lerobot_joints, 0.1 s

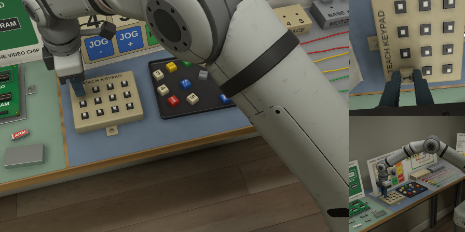R joints -28 54 69 0 57 122, 657 313 49, -1 0 -100, -100 9 1, 19. Torso joints 432. Camera 89 281 685, 55 -17 -82, -33 -94 -2
{"j1.pos": -27.6, "j2.pos": 54.1, "j3.pos": 69.5, "j4.pos": 0.1, "j5.pos": 56.7, "j6.pos": 122.5, "grip.pos": 17, "t1.pos": 432.5}

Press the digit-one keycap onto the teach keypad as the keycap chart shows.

{"j1.pos": -27.6, "j2.pos": 54.7, "j3.pos": 69.6, "j4.pos": 0.1, "j5.pos": 56.0, "j6.pos": 122.4, "grip.pos": 0, "t1.pos": 432.5}
